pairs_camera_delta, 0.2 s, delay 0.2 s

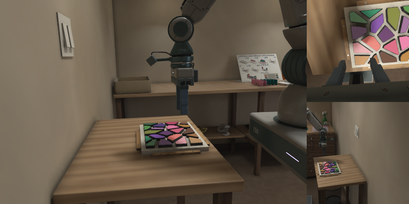R 86 18 688, 4 98 19, -7 -19 98, 50. Base. Camera 288, -3 -98 -20

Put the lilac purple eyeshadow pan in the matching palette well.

done
